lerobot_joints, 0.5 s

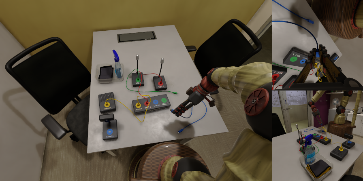R joints 21 -18 56 100 20 69 -92, 344 -26 157, -26 44 -86, -80 40 45, 11. Torso joints 124. Base. Head 3 58. Camera 43 194 851, 53 3 -85, 5 -100 0
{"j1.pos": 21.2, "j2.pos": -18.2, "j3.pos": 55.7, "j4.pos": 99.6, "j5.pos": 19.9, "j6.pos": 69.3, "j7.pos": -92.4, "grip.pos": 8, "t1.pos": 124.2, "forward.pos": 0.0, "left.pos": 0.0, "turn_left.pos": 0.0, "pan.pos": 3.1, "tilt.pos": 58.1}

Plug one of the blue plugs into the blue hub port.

{"j1.pos": 21.9, "j2.pos": -8.1, "j3.pos": 52.0, "j4.pos": 94.9, "j5.pos": 27.2, "j6.pos": 77.7, "j7.pos": -62.1, "grip.pos": 0, "t1.pos": 124.2, "forward.pos": 0.2, "left.pos": -0.1, "turn_left.pos": 0.0, "pan.pos": 2.9, "tilt.pos": 58.1}
